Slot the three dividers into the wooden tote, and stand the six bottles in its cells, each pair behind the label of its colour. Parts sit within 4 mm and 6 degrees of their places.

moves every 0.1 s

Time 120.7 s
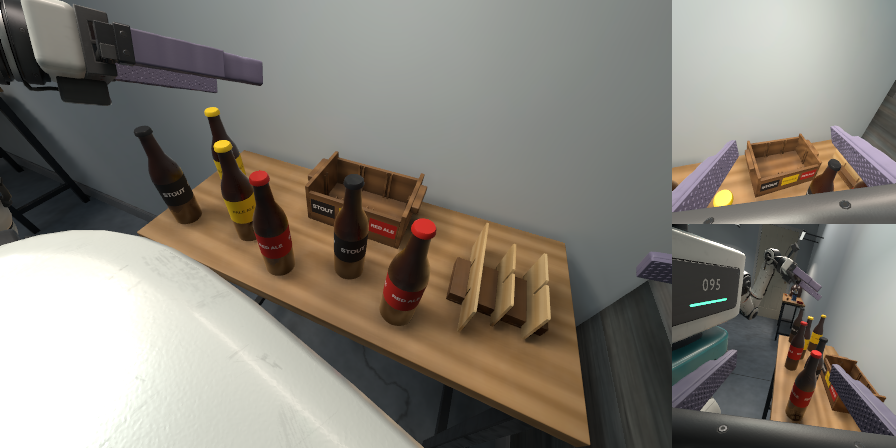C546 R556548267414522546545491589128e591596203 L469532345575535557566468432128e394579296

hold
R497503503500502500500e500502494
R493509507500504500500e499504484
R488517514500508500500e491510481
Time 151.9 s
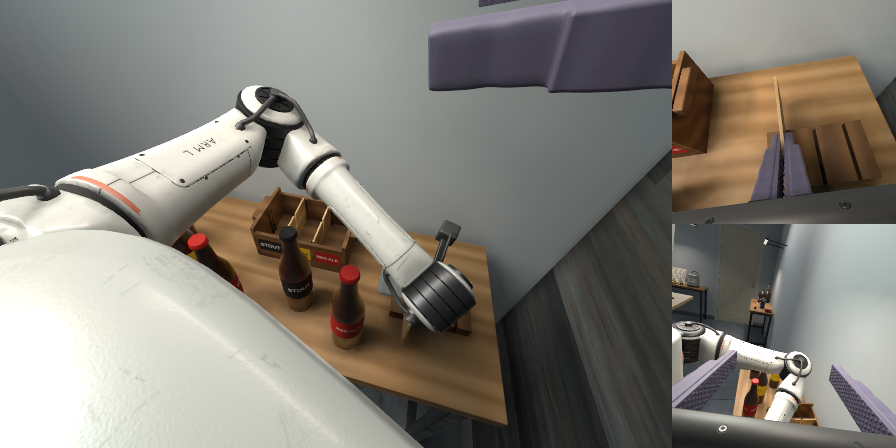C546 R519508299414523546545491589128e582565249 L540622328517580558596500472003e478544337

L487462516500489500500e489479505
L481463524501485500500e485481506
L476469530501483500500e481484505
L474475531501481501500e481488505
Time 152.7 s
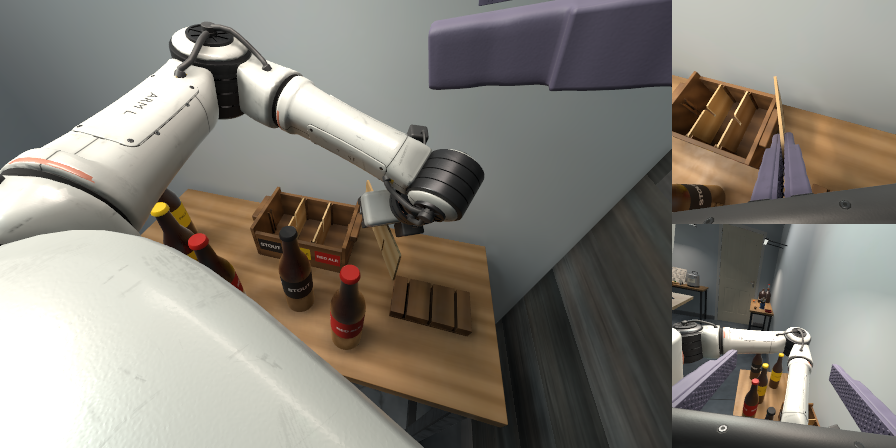C546 R519508299414523546545491589128e582565249 L521599350487579560598500522003e464528341

L474493520500482501500e490487500
L473496518500481500500e490491500
L472498516500481500500e492489499
L472499515500482500500e489493500
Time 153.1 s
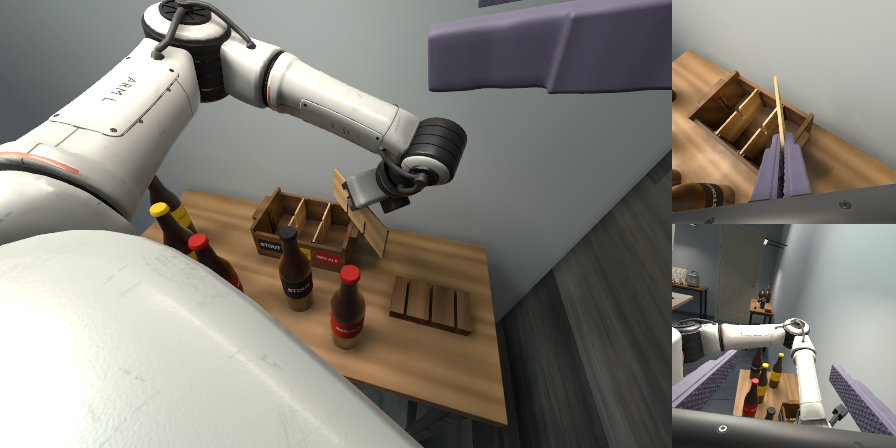C546 R519508299414523546545491589128e582565249 L509597358470579553587500549003e460523341

L473500513500482500500e488500501
L472502512500482500500e489502501
L472502511500482500500e489503501
L473502511500481500500
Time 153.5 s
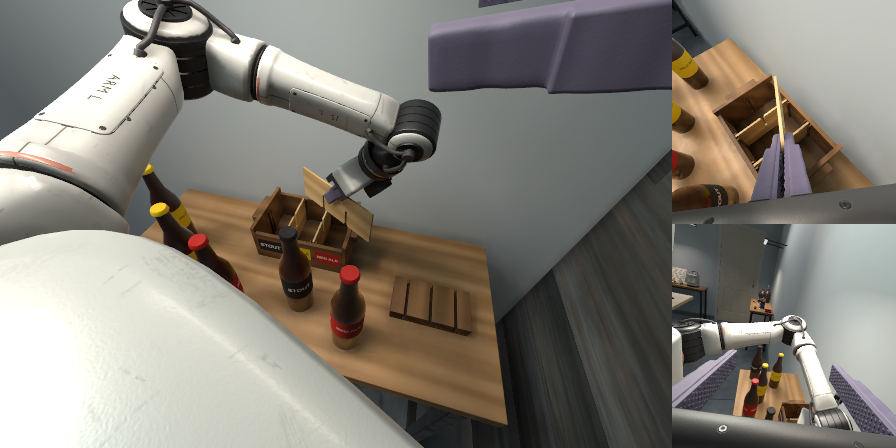C546 R519508299414523546545491589128e582565249 L497598363457579543570500571003e454523341

L473503510500481500500
L475503510500482500500
L477503508500482500500
L481504506500482500500
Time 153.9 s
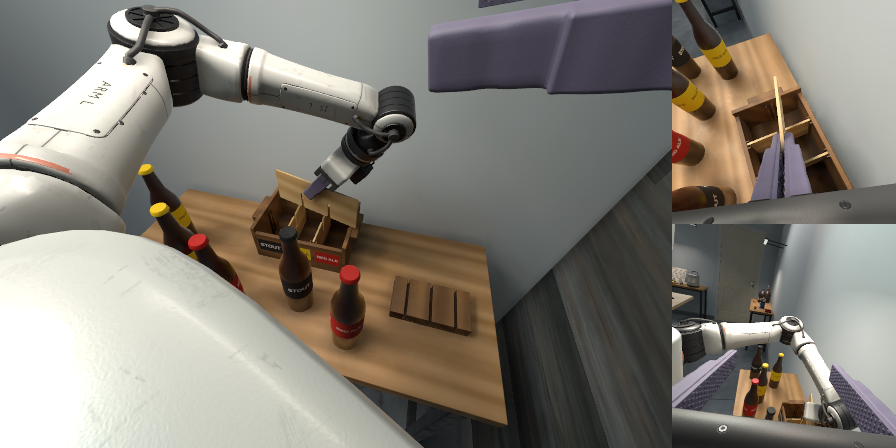C546 R519508299414523546545491589128e582565249 L485599368447580528547500588003e449526342

L485504505500483500500e499500500
L490503503500487500500e501494499
L496502501501492499500e502494499
L499501500501496500500
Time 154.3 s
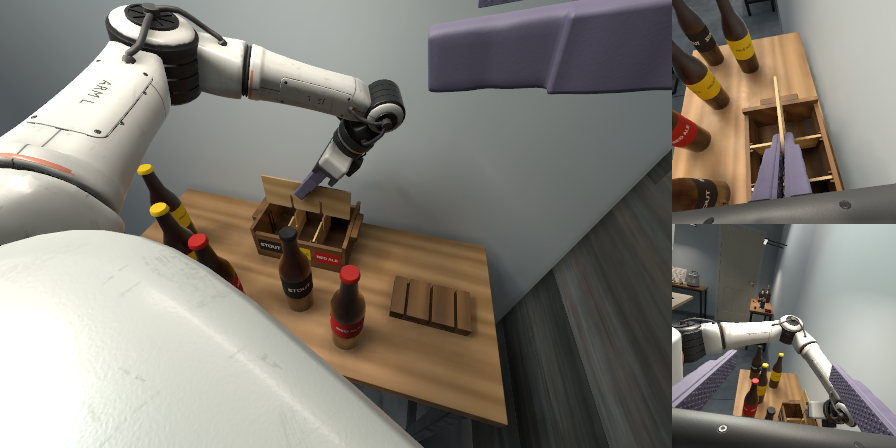C546 R519508299414523546545491589128e582565249 L481601369443580517528500596003e449525342

hold
hold
L501505499
L501510499499500499500
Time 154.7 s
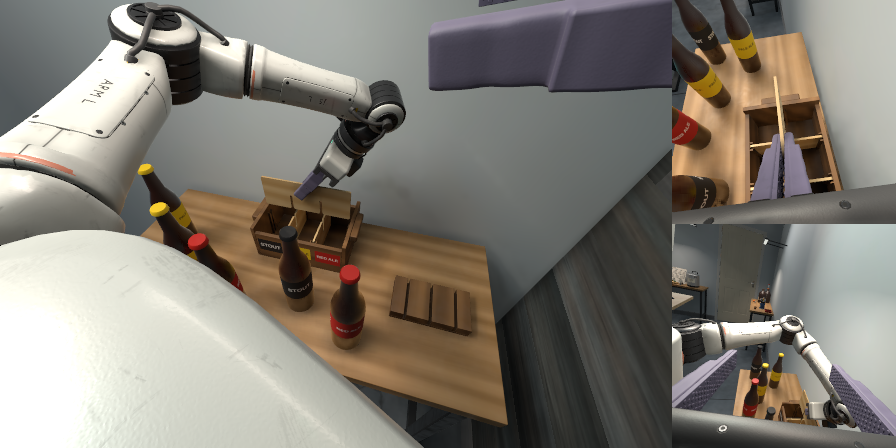C546 R519508299414523546545491589128e582565249 L481601369442580516527500596003e450525342

L500513500
L500514500
L500517500
L500520500
